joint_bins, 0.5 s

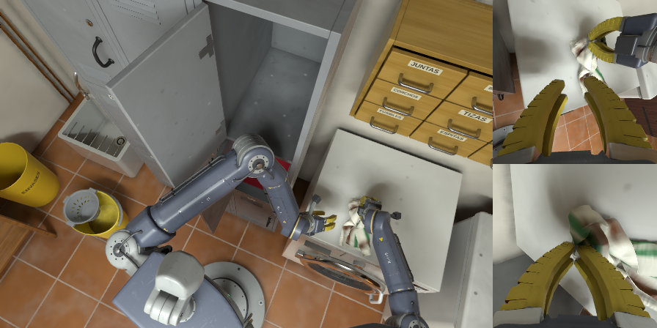R joints 69 48 -82 93 -138 62 100, 728 -285 910, 52 19 -83, -75 -37 -55, 2. L joints 112 -16 -138 107 45 -56 -164, 561 -190 962, 62 -38 -69, 9 -84 54, 32. Camera 131 -128 2229, 31 25 -92, 60 -80 -1

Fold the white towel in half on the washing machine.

134 96 127 72 144 141 119 0 128 128 128 128 128 128 128 69
